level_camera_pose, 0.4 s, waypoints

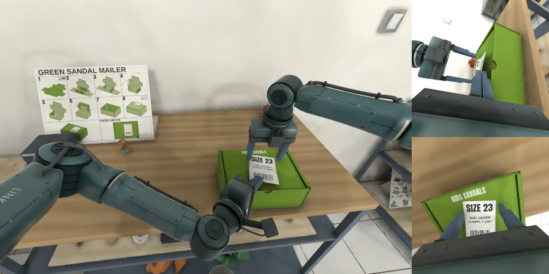R 173 384 405, -1 100 7, 100 1 -1, 78. L 135 394 318, 62 18 76, -5 98 -20, 0. Base. Head 4 38. Camera 496, 0 61 79, 100 0 0
R543596351499600507600501499078 L534598330562518576495598480000 B500500500 E500500

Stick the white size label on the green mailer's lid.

R541596345497599488598500482094 L534599329562518576495598480000 E499500
